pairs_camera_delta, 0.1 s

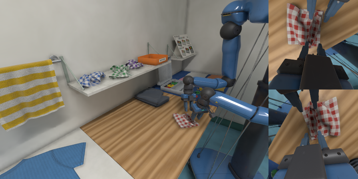R 417 153 965, 7 99 12, -99 8 -7, 32. L 427 194 875, 1 76 65, 99 -8 7, 32. Base. Camera 1408, -6 -91 -41

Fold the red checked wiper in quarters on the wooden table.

R: position x=-5 y=-6 z=-3 rotation rx=+0.0 ry=+0.4 rz=-0.7 | L: position x=-6 y=-7 z=-3 rotation rx=+0.2 ry=+0.4 rz=-0.8 | base forward=+0 left=+0 turn_left=+0.0
